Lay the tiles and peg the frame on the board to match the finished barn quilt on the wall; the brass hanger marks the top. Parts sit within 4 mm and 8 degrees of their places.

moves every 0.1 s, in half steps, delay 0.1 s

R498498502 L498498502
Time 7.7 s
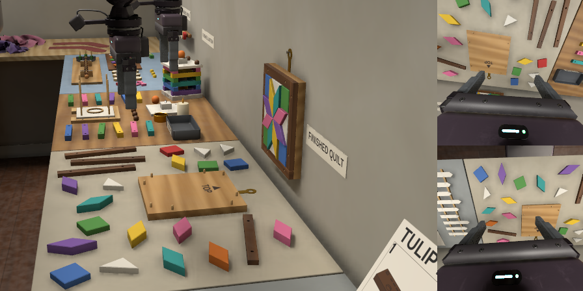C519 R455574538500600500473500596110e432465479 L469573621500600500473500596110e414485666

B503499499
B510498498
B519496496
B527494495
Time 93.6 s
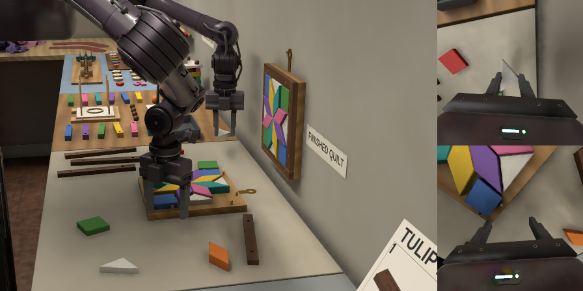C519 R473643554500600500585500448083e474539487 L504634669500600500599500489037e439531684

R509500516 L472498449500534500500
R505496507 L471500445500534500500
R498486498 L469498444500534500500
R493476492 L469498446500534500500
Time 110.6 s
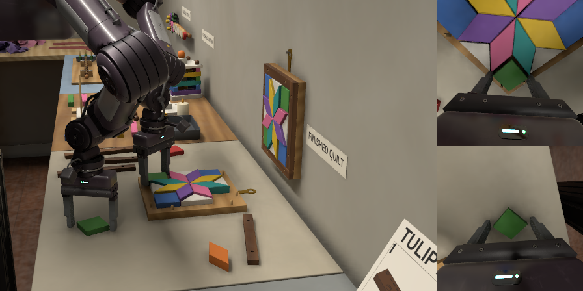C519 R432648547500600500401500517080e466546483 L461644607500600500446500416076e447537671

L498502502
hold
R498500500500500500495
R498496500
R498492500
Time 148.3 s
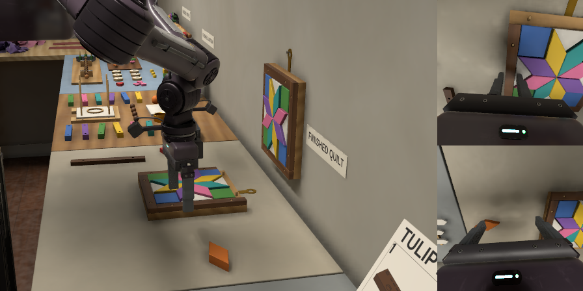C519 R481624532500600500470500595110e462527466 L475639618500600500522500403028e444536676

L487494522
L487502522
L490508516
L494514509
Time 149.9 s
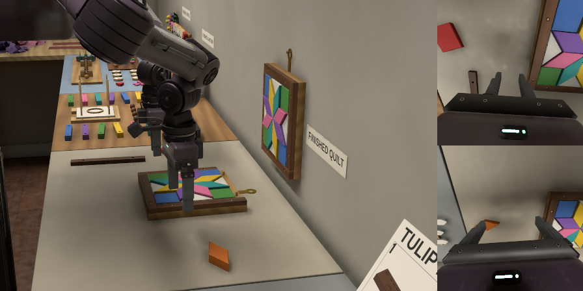C519 R481624532500600500470500595110e462527466 L457634633501600500521500402038e430529691

L413500550
L413500550500502502500
L415502549
L422506546500502500500
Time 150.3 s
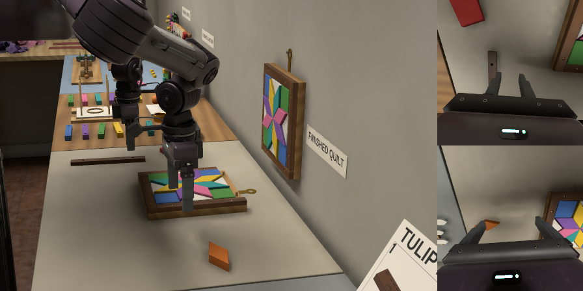C519 R481624532500600500470500595110e462527466 L438634644500600500520500402038e413524701

L430512540
L446516529
L465516521
L481510512
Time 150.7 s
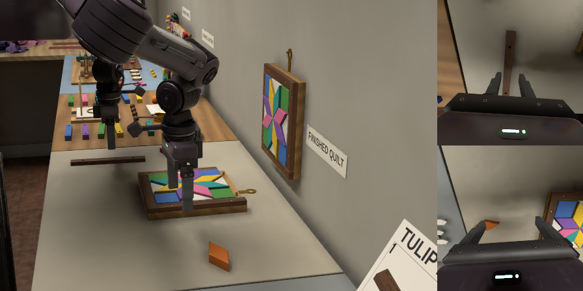C519 R481624532501600500470500595110e462527466 L424637652500600500519500402038e398518704

L493504503
L498502500
R498500500
hold
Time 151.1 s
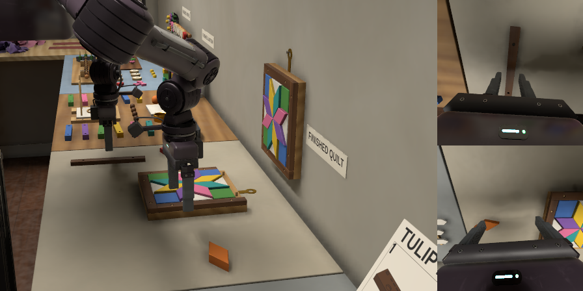C519 R481624532500600500470500595110e462527466 L423638653500600500519500402038e396518705

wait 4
L498498498
hold
hold
hold
L498516498500502500500
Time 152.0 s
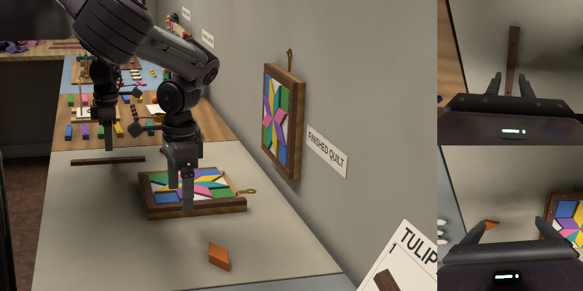C519 R481624532500600500470500595110e462527466 L423638653500600500519500402038e396518705

L498530498e526516495
L498534498
L500530500
L498522500
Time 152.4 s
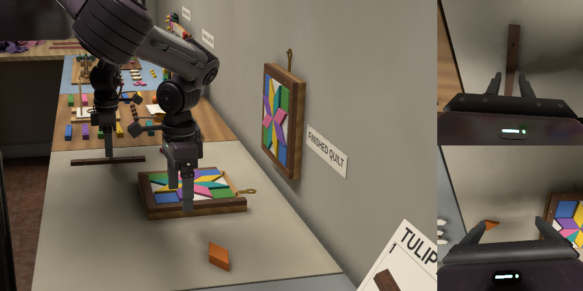C519 R481624532500600500470500595110e462528466 L423644653500600500518500402038e400521704

L498512500500500498476
L496506499
hold
hold
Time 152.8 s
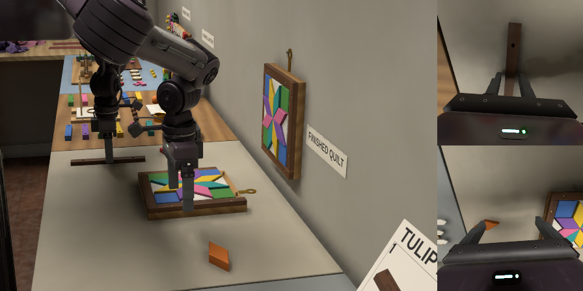C519 R481624532501600500470500595110e462527466 L423647653501600500518500402038e401523703

hold
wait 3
L498500500500500500492
hold
hold
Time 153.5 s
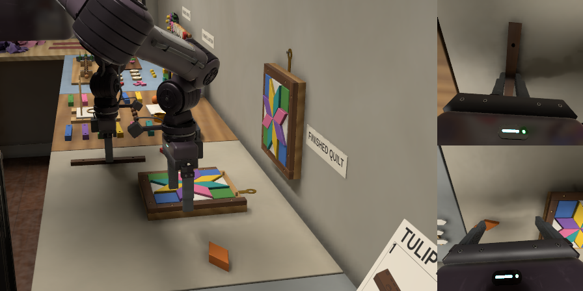C519 R481624532501600500470500595110e462527466 L423647653501600500518500402021e401523703

L498494500
L498488500
L500474500
L500460498500502500500
L510452492500510500500
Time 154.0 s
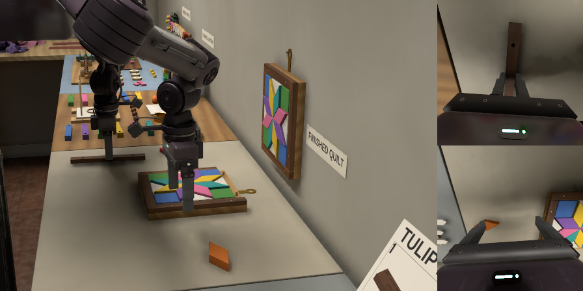C519 R481624532500600500470500595110e462527466 L423644653501600500518500402021e400521704

L524452483500518500500
L539466474500528500500
L553482465500534500500
L564492459502534500500
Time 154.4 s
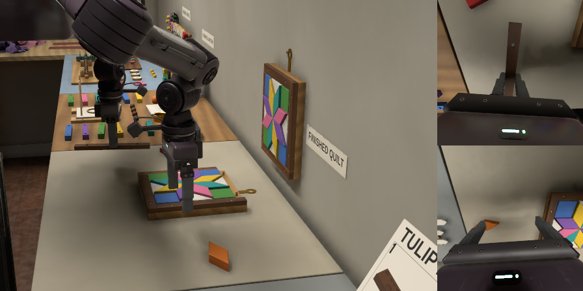C519 R481624532501600500470500595110e462527466 L428635649501600500505500400021e401519704

L569498456502534500500e590526473
L570500452500536500500e589522466
L570498452500536500500e584518463
L570498454500534500500
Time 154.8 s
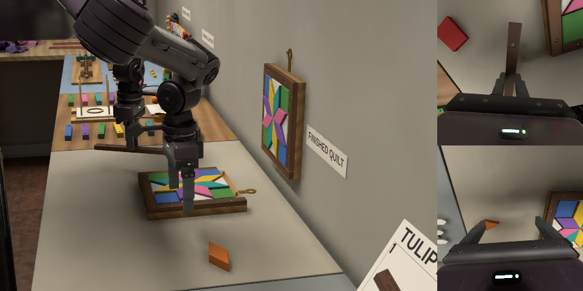C519 R482624532500600500470500595110e462527466 L445634638500600500474500403021e423525697

L569498456500534500500
L572498454500536500500
L570498454500536500500
L570498454500534500500
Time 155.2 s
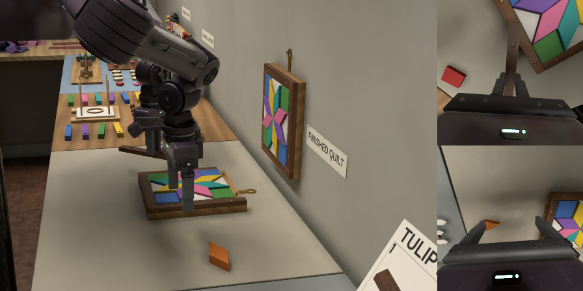C519 R481624532501600500470500595110e462527466 L460634630500600500452500412021e435527689

L572498454500534498500
L570498454500536498500
L569498456500536500500
L569498456500534500500
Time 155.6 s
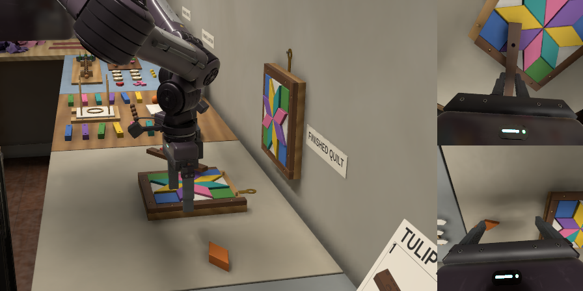C519 R481624532500600500470500595110e462527466 L476634619500600501431501428021e448528677

L569498456498534500500
L571498456498536500500
L569498456500536498500
L562498458500534498500
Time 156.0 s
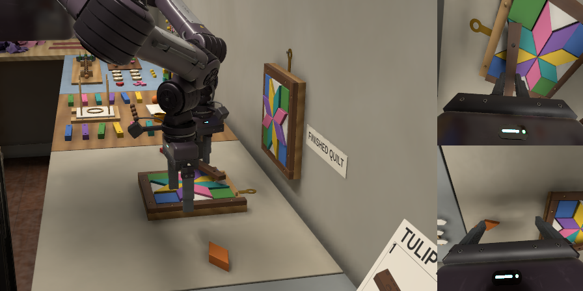C519 R481624532500600500470500595110e462527466 L492634609500600500414500449021e457527663

L555498465500534500500
L541502474500528500500
L526506483500522498500
L512506492498512498500
